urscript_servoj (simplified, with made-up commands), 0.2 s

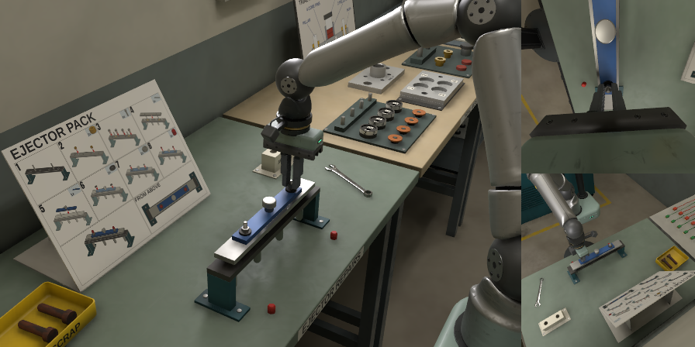R joints 52 31 48 104 -27 57 -85, 515 -132 142, 0 0 -100, 100 4 0, 12. Torso joints 516. Camera 11 841 795, 44 -74 -50, -86 -52 1
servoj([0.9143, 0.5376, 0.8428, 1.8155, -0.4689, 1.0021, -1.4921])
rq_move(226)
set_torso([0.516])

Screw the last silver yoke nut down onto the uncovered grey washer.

servoj([0.8435, 0.5027, 0.7396, 1.8170, -0.4002, 0.9777, -1.0806])
rq_move(236)
